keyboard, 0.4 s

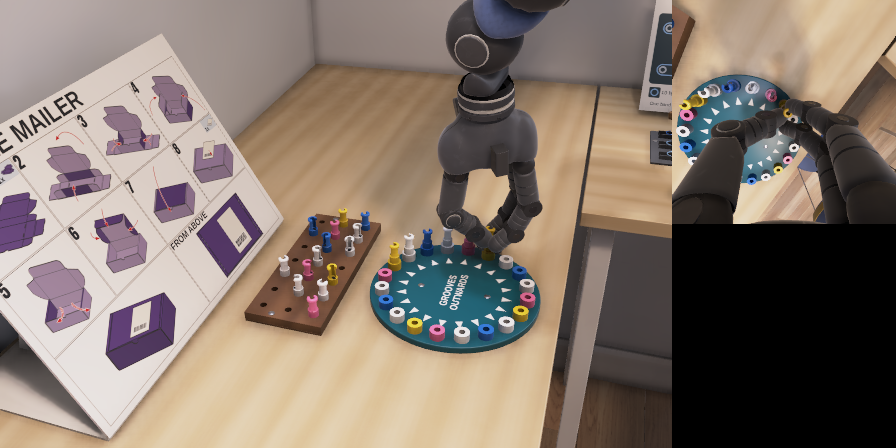R 165 487 742, 10 99 13, 98 -12 15, 0, tips 0 -8 176, 15 11 179, -15 4 175. Base. Camera 538, -3 53 85, 100 5 0

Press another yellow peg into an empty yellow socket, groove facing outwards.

> f8 index 0 -1 -1
